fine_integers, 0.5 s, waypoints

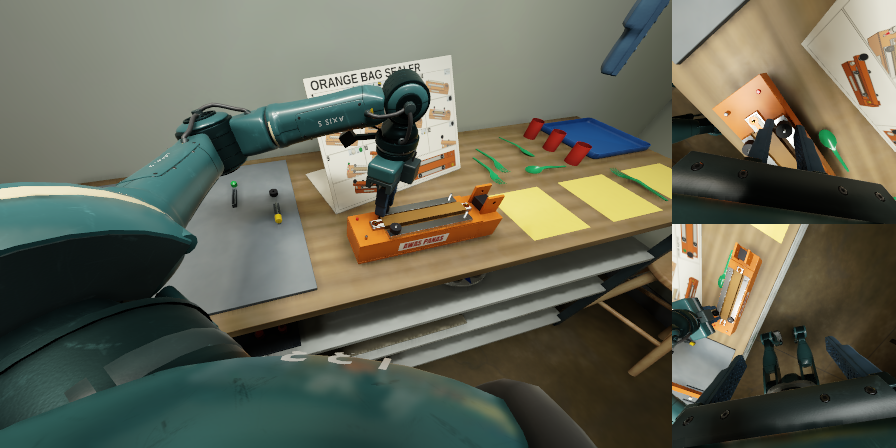R 411 -65 384, 0 0 -100, 0 -100 0, 110. L 474 185 89, 0 0 -100, 100 5 0, 29. Base. Head 34 46. Camera 96 46 435, 57 39 -72, 57 -82 0
41146,-6538,38436,-31415,4,0,11000,47436,18458,8922,-21670,-22740,-71,2880,0,0,0,6010,7997

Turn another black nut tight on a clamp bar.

41146,-6534,38430,-31416,2,1,11000,47442,18470,8869,-26004,-17638,-76,1580,13,-8,0,6004,7992
